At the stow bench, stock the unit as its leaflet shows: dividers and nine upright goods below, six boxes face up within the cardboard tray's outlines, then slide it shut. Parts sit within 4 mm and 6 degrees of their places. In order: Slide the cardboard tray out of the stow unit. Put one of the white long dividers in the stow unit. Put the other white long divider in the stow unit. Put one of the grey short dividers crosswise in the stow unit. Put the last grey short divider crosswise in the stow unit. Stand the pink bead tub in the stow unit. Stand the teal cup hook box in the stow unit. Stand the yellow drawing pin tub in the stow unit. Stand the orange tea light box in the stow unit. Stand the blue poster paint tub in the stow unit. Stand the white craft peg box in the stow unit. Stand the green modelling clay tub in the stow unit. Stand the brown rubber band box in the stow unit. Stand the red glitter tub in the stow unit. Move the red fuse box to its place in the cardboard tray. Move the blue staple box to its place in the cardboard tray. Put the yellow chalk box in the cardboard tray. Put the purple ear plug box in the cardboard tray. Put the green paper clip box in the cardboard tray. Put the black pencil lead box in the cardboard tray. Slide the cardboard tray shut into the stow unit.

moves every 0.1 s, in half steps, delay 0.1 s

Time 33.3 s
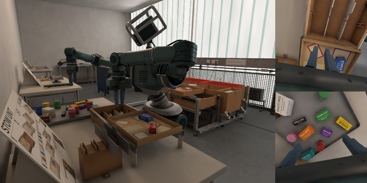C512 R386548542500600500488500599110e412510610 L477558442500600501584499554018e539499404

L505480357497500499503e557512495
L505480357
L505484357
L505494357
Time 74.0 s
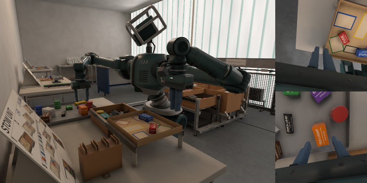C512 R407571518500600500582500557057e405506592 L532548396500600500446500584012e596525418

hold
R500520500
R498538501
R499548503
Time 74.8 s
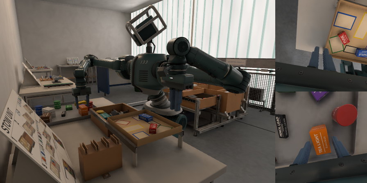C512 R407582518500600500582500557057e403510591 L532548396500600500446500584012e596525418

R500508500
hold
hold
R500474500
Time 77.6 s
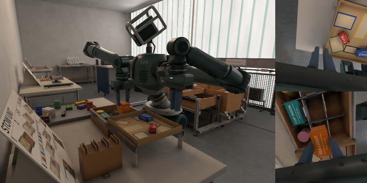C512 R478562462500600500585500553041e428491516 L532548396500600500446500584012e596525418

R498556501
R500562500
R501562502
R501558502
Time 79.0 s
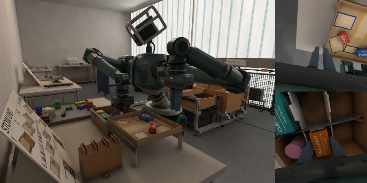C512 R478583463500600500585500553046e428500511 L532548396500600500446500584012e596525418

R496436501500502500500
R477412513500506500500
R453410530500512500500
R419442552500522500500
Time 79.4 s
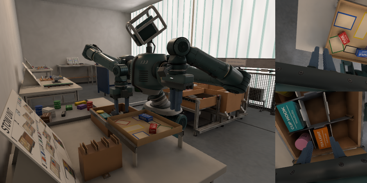C512 R475570464500600500586500551046e427495515 L532548396500600500446500584012e596525418

R395480569500530500503
R382502580501534502500
R381504578501534502500e443496616
R381506578503534501500e453502619
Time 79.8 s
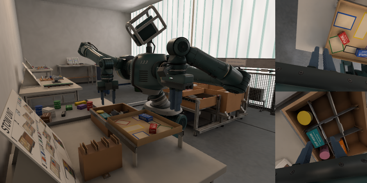C512 R454565479500600499595501532049e414490535 L532548396500600500446500584012e596525418

R381506578502534499500e460510623
R381506578500532500500e471516621
R381504578501534502503e482518616
R382506580503534501500e490522610
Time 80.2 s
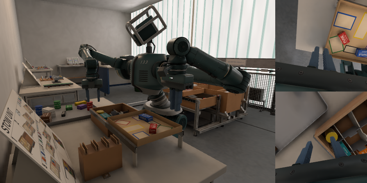C512 R429566495500600499600500508049e405492561 L532548396500600500446500584012e596525418

R380504579503534501503e499524605
R380504579501534502500e505526596
R380504579501534502500e509526585
R379504577501534502500
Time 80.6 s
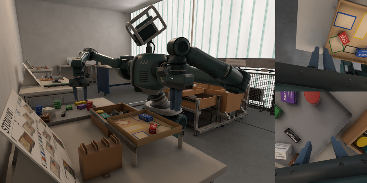C512 R405566511501600499599499483052e404497583 L532548396500600500446500584012e596525418

R379504577501532502503
R381506578503532501500
R380504579501534502500
R379504577501534502500e505510518
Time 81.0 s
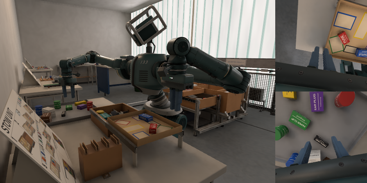C512 R380567528501600499592499461055e407503596 L532548396500600500446500584012e596525418

R379504577501534502500e501506504
R380504576502534503500e495516496
R381504578503534501503e489522483
R383504577501532502500e482514466
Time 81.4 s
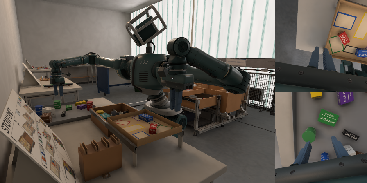C512 R355568544501600499580499439055e407506598 L532548396500600500446500584012e596525418

R387504572501530502500
R408504557502526503500
R433502540501518502500
R462500519501510502500
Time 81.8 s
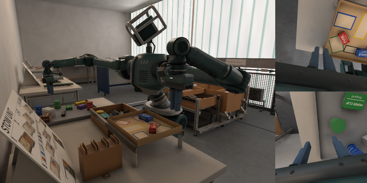C512 R335569558501600500566499424058e403509590 L532548396500600500446500584012e596525418

R485500503
hold
hold
R500500500 B500500501
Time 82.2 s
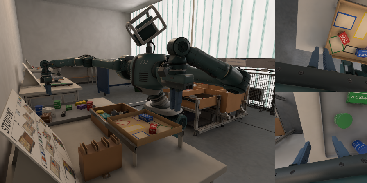C512 R331569559500600500563500423058e402510585 L532548396500600500446500584012e596525418

B496497509
B490491523
B482484541
B476478555
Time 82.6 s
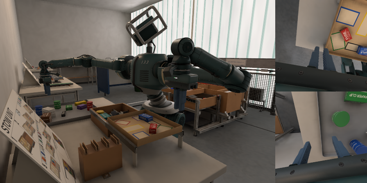C512 R331569555500600500567500425058e401510584 L538548400500600500442500582012e600525422

B472474565
B471472570
B471472570
B473474566
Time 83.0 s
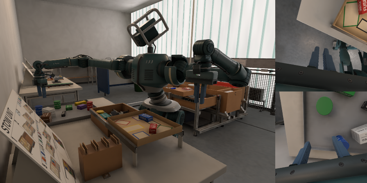C512 R332568534500600500580500439058e395510576 L564548421500600500428500569012e620525452

B476478557
B481483545
B488490528
B496496512
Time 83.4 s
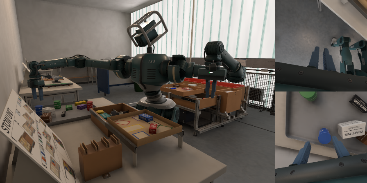C512 R335568517500600500588500452058e391510568 L583548442500600500418500557012e633525484

hold
hold
hold
hold
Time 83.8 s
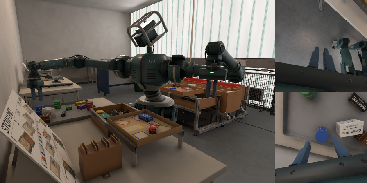C512 R335569516500600500588500453058e390510567 L583548443500600500417500556012e634525487

hold
R500504500
R502520499
R503540498
R503554498
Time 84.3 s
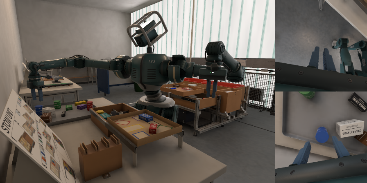C512 R336570516500600500588500453058e390511567 L583548443500600500417500556012e634525487

R502556499
R502546499
R500532500500500500480
R500516500
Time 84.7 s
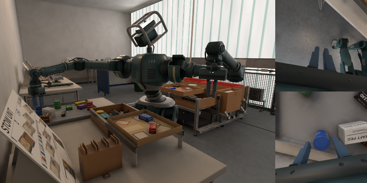C512 R336581516500600500588500453058e390515566 L583548443500600500417500556012e634525488

R500508500
hold
hold
R500472500
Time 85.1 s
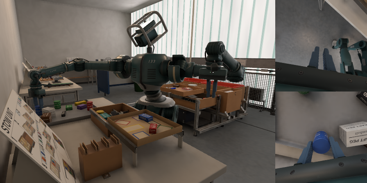C512 R336583516500600500588500453043e390516566 L583548443500600500417500556012e634525488

R500438500500500500493
R503398498498500501504
R514380495
R549404486
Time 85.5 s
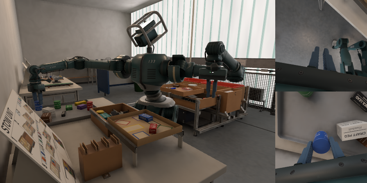C512 R336572515500600500588500453043e390512568 L583548443500600500417500556012e634525488

R585444476e502462542
R614478469
R629494466
R635502464
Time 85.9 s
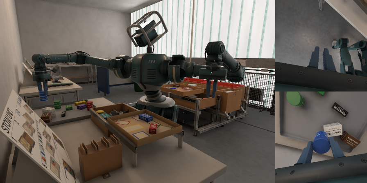C512 R351557511499600500588501453043e391504575 L583548443500600500417500556012e634525488

R637504463501502497500
R637504463e503488491
R637506463e507478478
R638506462
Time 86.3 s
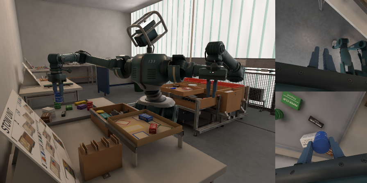C512 R379558504499600500588501452043e391502578 L583548443500600500417500556012e634525488

R638504462
R638504462
R637506463
R637506463e526472427
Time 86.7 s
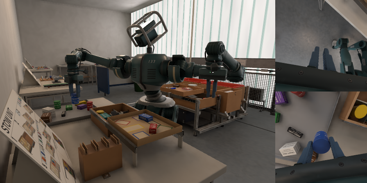C512 R407559496499600500588501452043e393497569 L583548443500600500417500556012e634525487

R637504463
R637502463499502498500
R637504463
R635504464
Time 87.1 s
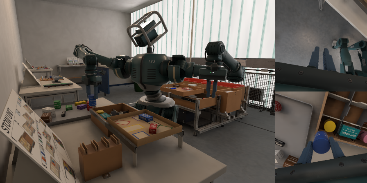C512 R435559488500600500588501452043e400492553 L583548443500600500417500556012e634525487

R631504465e566480412
R608502470
R579502478
R543500488
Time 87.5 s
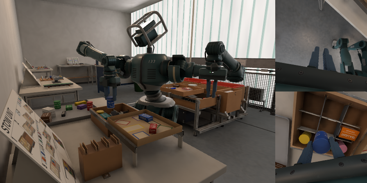C512 R461560481499600500588501452043e412488535 L584548443500600500417500556012e634525488

R515500494
R502500499
hold
hold
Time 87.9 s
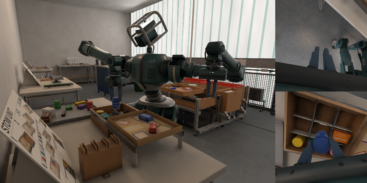C512 R467561480500600500587500452043e416488531 L583548443500600500417500556012e634525488

R499514503
R502534506
R502554506
R501564502
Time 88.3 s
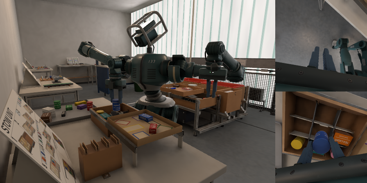C512 R467565480500600500588500452043e415490531 L583548443500600500417500556012e634525488

R501566502
R501560502
R500548500
R500536500
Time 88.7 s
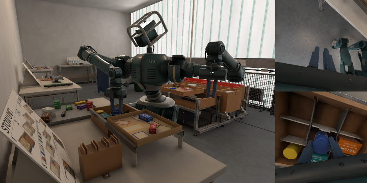C512 R467578481500600500588500452043e415496527 L583548443500600500417500556012e634525488

R500522500
R500510500500500500510
R500502500500500500505
R500502500
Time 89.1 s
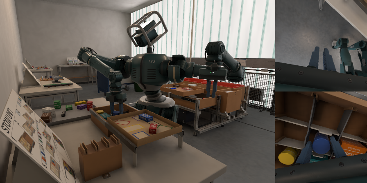C512 R467582480500600500587500452050e415498526 L583548443500600500417500556012e634525488

hold
hold
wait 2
R500470500
R496440501500498500500
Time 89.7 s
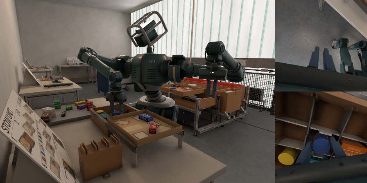C512 R467582481500600500587500452048e415499526 L583548443500600500417500556012e634525488

R475416505500490500500
R447414511500480500503e469462555
R410446520500464500500
R383486526500452500500
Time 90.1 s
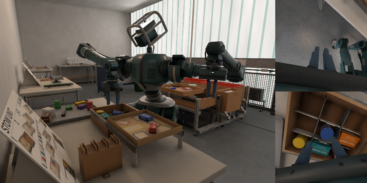C512 R460566482500600499592500461051e412492533 L583548443500600500417500556012e634525488

R368510529502448499500
R365512529500446500500
R365512529501444502500
R365512529501444502503e465526577
